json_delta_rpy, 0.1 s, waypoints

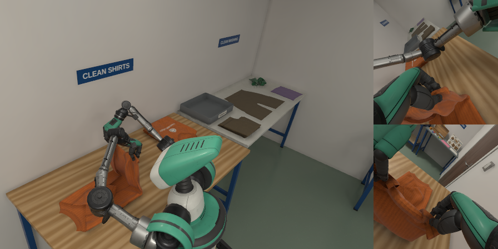R 574 -285 1062, 1 2 -100, 37 93 2, 0, tips 16 37 124, 23 52 126, 3 52 126, -12 47 122, -28 49 109. L 399 -208 1065, -1 -1 -100, 37 93 -1, 1, tips 15 -36 125, 23 -52 126, 3 -53 126, -13 -48 121, -28 -49 109. Base. Camera -83 811 1964, 19 -84 -51, -95 -29 11

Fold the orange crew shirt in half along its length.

{"right": {"position": {"x": -0.9, "y": -4.1, "z": 0.2}, "rotation": {"roll": 0.1, "pitch": 0.0, "yaw": 0.9}, "thumb": {"thumb_x": 3.2, "thumb_y": 31.1, "thumb_z": -14.8}, "index": {"index_x": -3.5, "index_y": -18.4, "index_z": -8.3}, "middle": {"middle_x": 1.4, "middle_y": -10.0, "middle_z": -5.4}, "ring": {"ring_x": 0.0, "ring_y": 0.6, "ring_z": -0.1}, "little": {"little_x": 0.2, "little_y": 0.7, "little_z": 0.0}}, "left": {"position": {"x": -1.2, "y": -2.8, "z": -0.6}, "rotation": {"roll": -0.1, "pitch": 0.0, "yaw": 0.0}, "grip": 0.00, "thumb": {"thumb_x": 3.5, "thumb_y": -31.9, "thumb_z": -15.0}, "index": {"index_x": -4.2, "index_y": 18.4, "index_z": -8.5}, "middle": {"middle_x": 1.0, "middle_y": 9.9, "middle_z": -5.1}, "ring": {"ring_x": 0.1, "ring_y": -0.4, "ring_z": -0.2}, "little": {"little_x": 0.1, "little_y": 0.0, "little_z": 0.0}}, "base": {"forward": 0.2, "left": 1.9, "turn_left": 0.1}}
